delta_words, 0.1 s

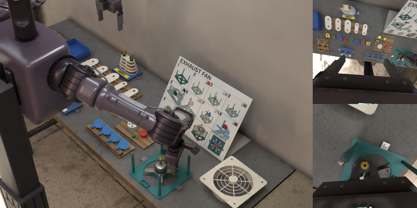R 62 1412 1241, 0 100 0, -37 0 -93, 23. L -201 985 1672, 0 100 0, 73 0 -68, 110. Base. Camera 1452, -1 65 76, 100 1 0

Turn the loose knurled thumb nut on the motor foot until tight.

R left 1 cw 26 open 15 L right 0 B500500500
